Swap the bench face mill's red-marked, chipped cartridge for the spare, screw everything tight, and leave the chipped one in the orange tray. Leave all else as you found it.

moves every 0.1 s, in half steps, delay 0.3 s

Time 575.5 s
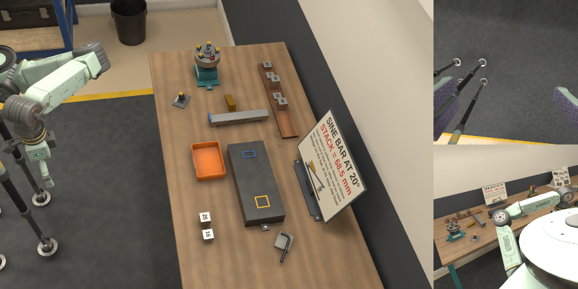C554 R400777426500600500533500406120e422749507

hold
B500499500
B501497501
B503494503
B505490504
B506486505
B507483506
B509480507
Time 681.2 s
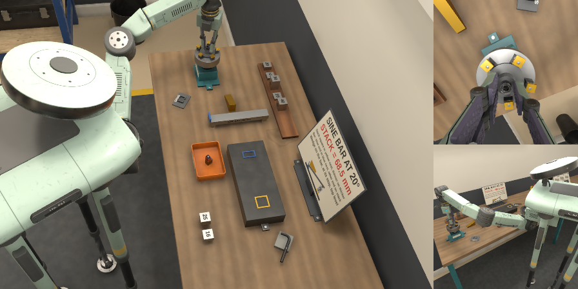C554 R512790577500600500400500505022e441749525

R500502502500388500500e498502500
R500500500500388500500e498504500
R500500500500388500500
R500498500500388500500
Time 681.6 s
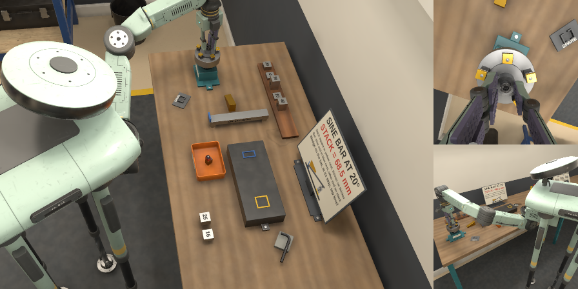C554 R512790578500600500429500430022e441748525

R500498500500418500500
R500500500500460500500
R500502500500490500500
hold
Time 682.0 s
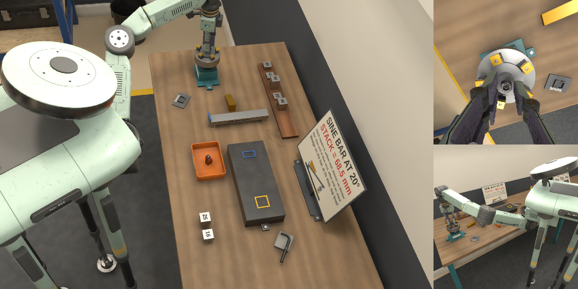C554 R512790577500600500501500400022e441746524

R500498500500500500478
hold
hold
hold
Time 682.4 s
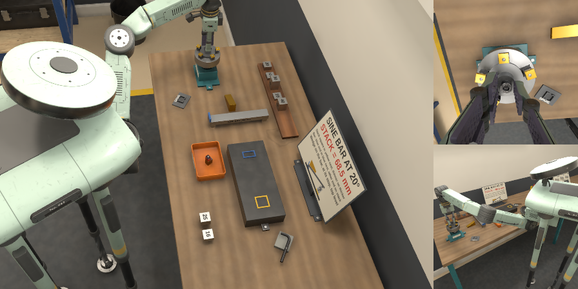C554 R512790578500600500510500401022e441746524

R500500502
hold
hold
R500500502500528500500
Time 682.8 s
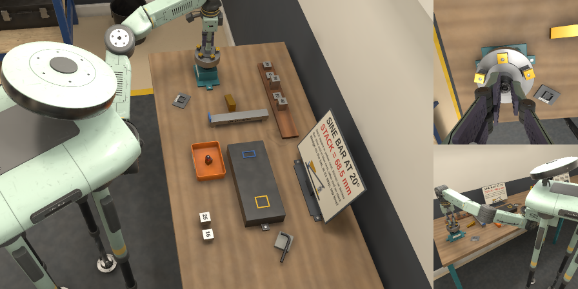C554 R512790577500600500510500401013e442746524

R500500502500570500500
R500500502500598500500
R500500502500608498500
R500500502500608498500
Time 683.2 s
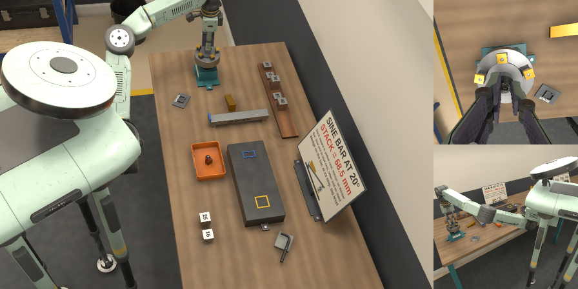C554 R512790577500600500496500400013e441747524

R500500502500610500500
R500500502502608500500
R502500502500606498500
R502500502500608498500
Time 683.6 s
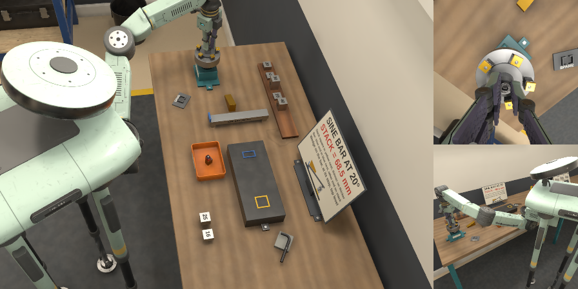C554 R512790577500600499427500432013e441750526

R502500500500608498500
R502500500500606500500
R502500500500606500500
R502500500500606498500
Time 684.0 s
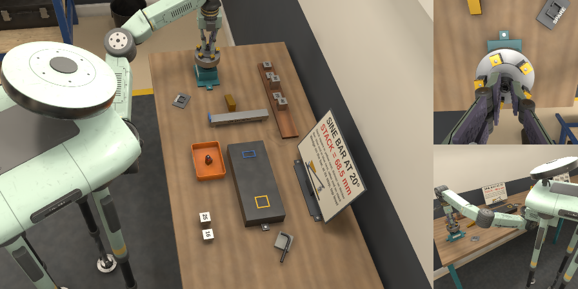C554 R512790577500600500400500504013e441753527

R500500500500610498500
R500500500500606500500
R500500498500608500500
R500500498500608500500
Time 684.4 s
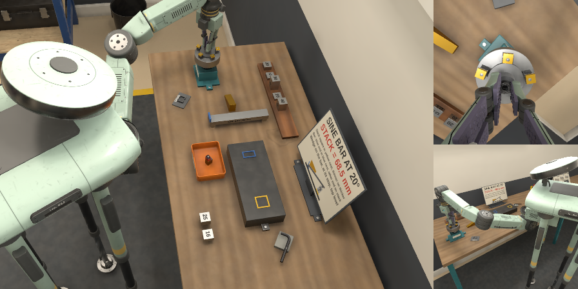C554 R512790578500600500433500574013e441756528

R500500498500608500500
R500500498500606500500
R500500498500606502500
R498500498500606502500e502498500
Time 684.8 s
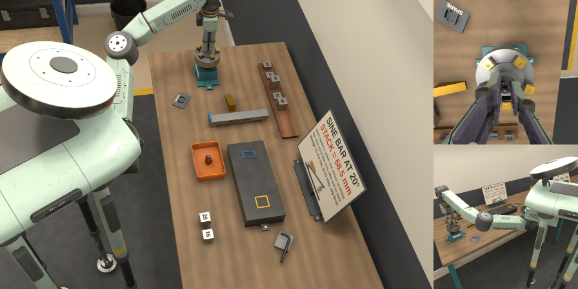C554 R512790578500600501506499600013e441758529

R498500498498608500500
R498500500498608500500
R498500500500608502500
R498500500500608502500
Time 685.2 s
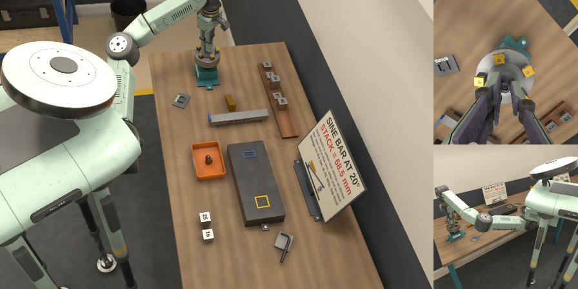C554 R512790578500600501575499566013e441759530

R498500500500606502500e500498498
R498500500500590500500e495484493
R498500500500560500500
R500500500500544500500
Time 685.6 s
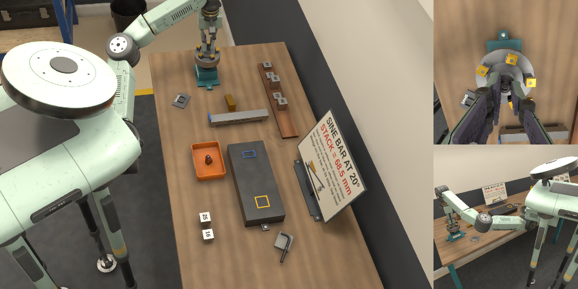C554 R512790577500600500600500493013e442760530

R500500500500500500500
hold
hold
hold
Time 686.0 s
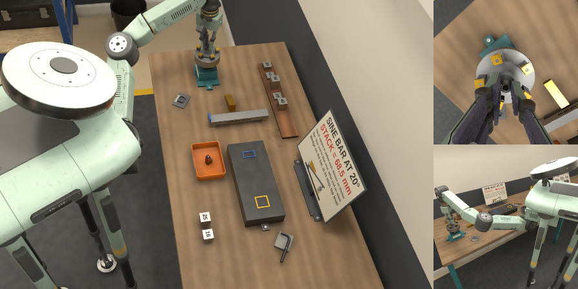C554 R512790577500600500589500454013e441759529

hold
R500500500500500500512
hold
hold
hold
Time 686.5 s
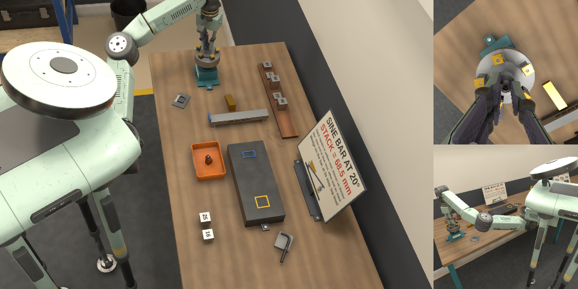C554 R512790577500600500592499461013e441759529

hold
R500482498
R501452496500500500524
R512440468
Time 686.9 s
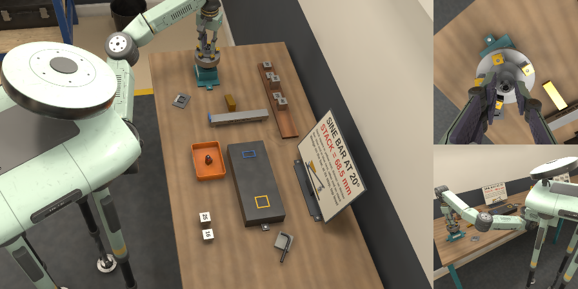C554 R512790577500600500592499461025e441759529

R528452426502500502500
R537470399503500505500
R541482388501500506500
R541492386
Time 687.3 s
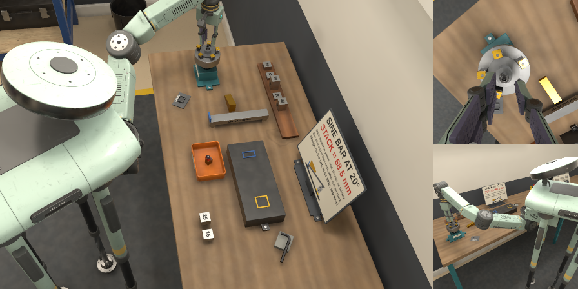C554 R514781573501600500592499461033e443753527

R542498384501500504500
R539500387501498504500
R541500388499500504500
R544500384499500504500
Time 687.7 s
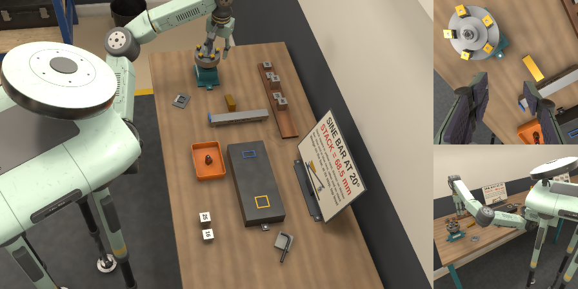C554 R522778549497600502592504461049e443749526

R542502384499500504500e541474485
R541502386499500504500
R541504388499500504500
R541508386501500504500
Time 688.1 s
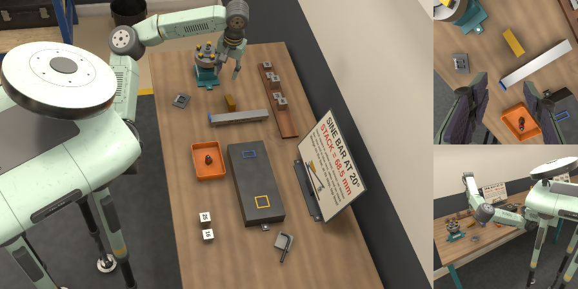C554 R531778524494600504592507461049e450745523

R541508386501500504500e576500488
R541508388501500504500e582506487
R543512386499500504500e582496474
R541512388499500504500e581498468
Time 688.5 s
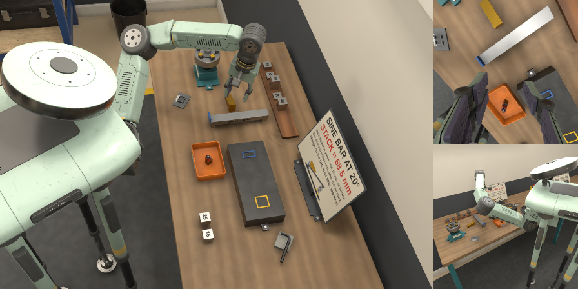C554 R539779500490599505592511461049e463742520

R540512385499500504500e591514468
R541516388501500504500e590512462
R541518390
R541518390502500502500
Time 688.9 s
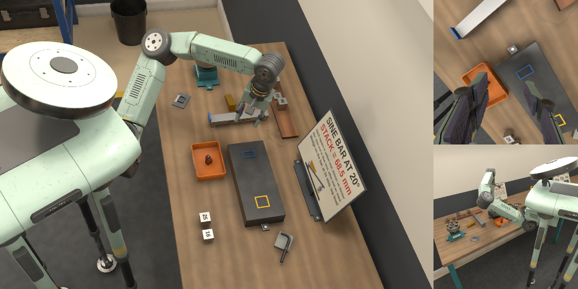C554 R548781475487599506591515461049e482742513

R541520388501500504500
R541522388
R541522388500500502500
R541524390501500504500
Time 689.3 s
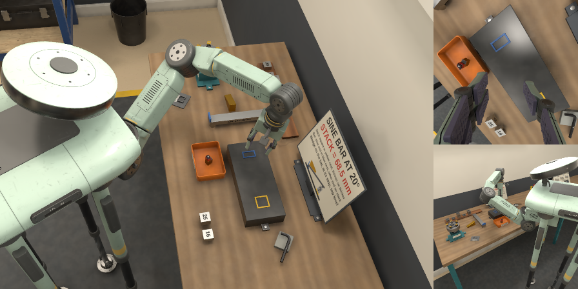C554 R557785451483598508591518462049e501742500

R541526390
R541528390500500502500
R540526392500500502500
R540528392502500502500
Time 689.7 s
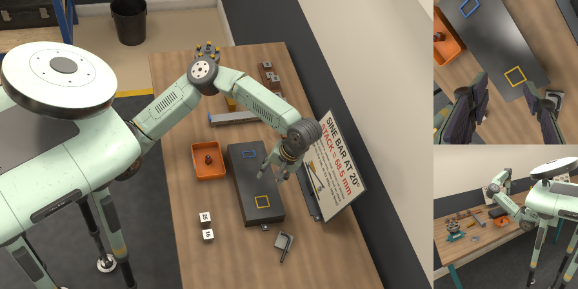C554 R565790427480597509590522462049e517745482

R540534392502500502500
R538542393502500502500e533530386
R537550401500500502500e525530387
R530552424500500502500e516532411
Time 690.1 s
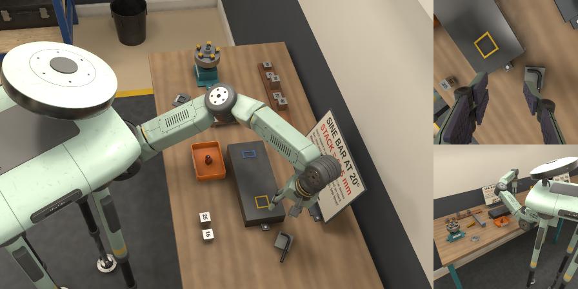C554 R574796403477597510589525463049e528751459

R519550455
R510536481
R505514497
hold
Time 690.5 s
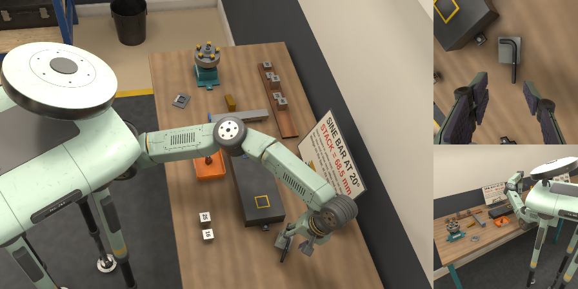C554 R580806384474596511588528463049e532758440

hold
R502504500502500502468
R500526500505500515500
R496552501513500529500e505548428
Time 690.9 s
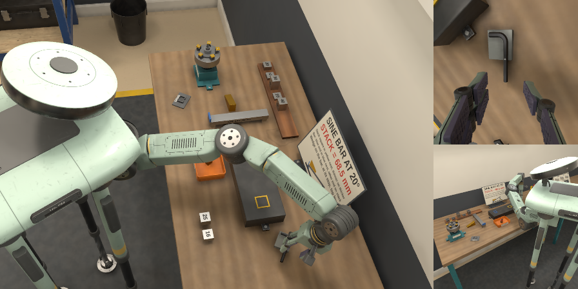C554 R581809383475596511589527463049e532759440

R491562502513500531500e502544421
R487554504510500522500e500530443
R486544508506500513500e500516480
R487534506
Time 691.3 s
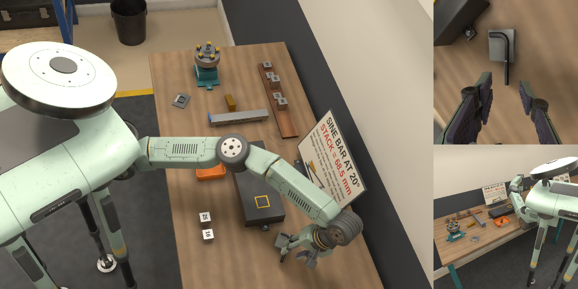C554 R580816383462591516584542465029e533767428

R489520504
hold
hold
hold
